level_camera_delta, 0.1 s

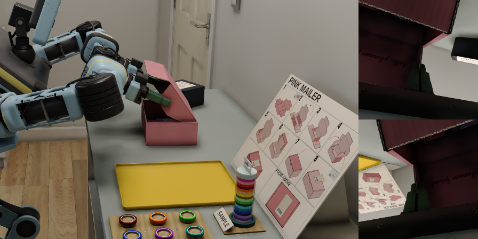R -16 462 1482, 92 38 7, -5 -5 100, 2. L -46 463 1687, 91 38 16, -20 5 98, 2. Base. Camera 599, 2 33 94, 100 -5 0

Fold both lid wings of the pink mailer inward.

R502502499500501495498 L502503498501499497498
